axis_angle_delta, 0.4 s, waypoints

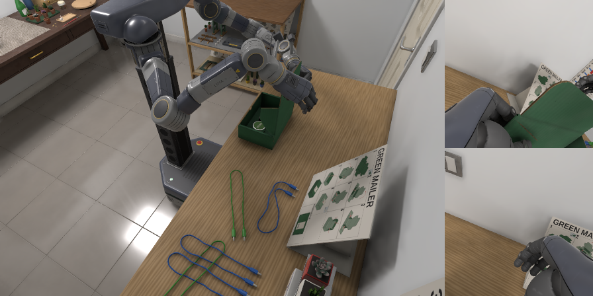R 633 -149 286, 5 38 -93, 100 1 6, 47, tips 15 16 124, 21 78 126, 4 78 126, -12 78 121, -27 81 110. L 579 29 189, 0 -98 -21, -100 0 -2, 4, tips 15 -29 124, 20 -48 125, 3 -48 126, -12 -53 120, -28 -49 109. Base. Camera 756 -826 848, -34 54 -77, 88 48 -5

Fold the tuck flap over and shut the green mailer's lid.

right position: -0.3 6.2 0.8; rotation: -1.00 -0.01 -0.07 20.0; gripper: 4.8; thumb: 0.0 0.0 0.0; index: 0.0 0.0 0.0; middle: 0.0 0.0 0.0; ring: 0.0 0.0 0.0; little: 0.0 0.0 0.0
left position: -0.1 -0.1 -0.2; rotation: 0.68 0.62 -0.38 0.3; gripper: 0.0; thumb: 0.0 -3.2 -1.3; index: -0.1 1.7 -0.9; middle: 0.2 1.4 -0.8; ring: 0.0 0.0 0.0; little: 0.0 0.1 0.0
base: 0.0 0.0 0.0
